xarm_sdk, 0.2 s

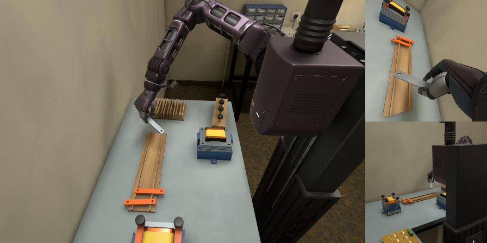R 468 -131 137, -3 -2 -100, 57 82 -3, 7, tips 13 26 104, 13 54 105, 6 37 53, -8 36 47, -18 35 43. Base. Camera 309 476 662, 3 -75 -66, -100 -5 1
arm.set_servo_cartesian([468.3, -131.1, 137.4, -178.1, -1.0, 145.4])
arm.set_gripper_position(70)
arm.move_thumb(12.9, 26.1, 104.3)
arm.move_index(13.4, 53.5, 105.2)
arm.move_middle(5.7, 37.2, 53.0)
arm.move_ring(-8.1, 35.9, 46.9)
arm.move_little(-18.5, 35.4, 42.5)
base.move(0.0, 0.0, 0.0)

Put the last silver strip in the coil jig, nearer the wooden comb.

arm.set_servo_cartesian([418.0, -145.4, 135.0, -173.4, -7.8, 152.6])
arm.set_gripper_position(0)
arm.move_thumb(15.2, 39.4, 99.9)
arm.move_index(15.3, 39.8, 100.8)
arm.move_middle(5.7, 37.3, 53.1)
arm.move_ring(-8.2, 35.2, 46.8)
arm.move_little(-18.3, 35.4, 42.5)
base.move(-0.1, -0.2, 0.0)
